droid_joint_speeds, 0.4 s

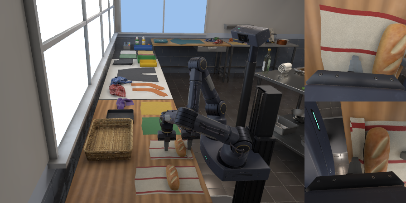R joints -38 36 -1 136 -38 25 -16, 257 -52 14, 0 0 -100, 100 0 0, 0. L joints -4 64 44 98 -65 65 -9, 406 -47 13, 0 0 -100, -100 1 0, 0. Torso joints 490. Base. Camera 613 1289 905, -8 -92 -39, -100 7 2

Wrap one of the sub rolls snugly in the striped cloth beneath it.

[0.00, 0.00, 0.00, 0.00, 0.00, 0.00, 0.00, 1.00, 0.01, 0.03, -0.01, -0.11, 0.02, 0.03, -0.10, 1.00, 0.000, 0.000, 0.000, 0.000]
